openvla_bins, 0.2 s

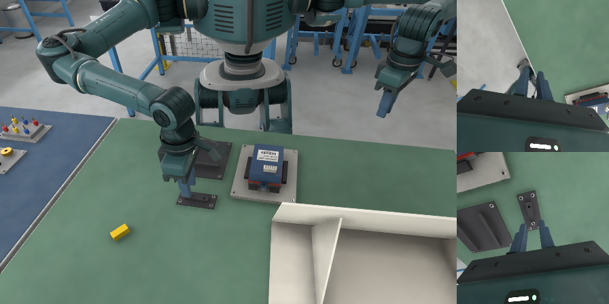R -89 76 657, 3 73 68, -19 67 -72, 24. L 385 -104 726, 3 73 69, -72 49 -48, 16. Base. Camera 1400, -3 -73 -68

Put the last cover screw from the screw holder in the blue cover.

128 135 134 128 128 128 55 128 128 128 128 128 128 38 128 128 128
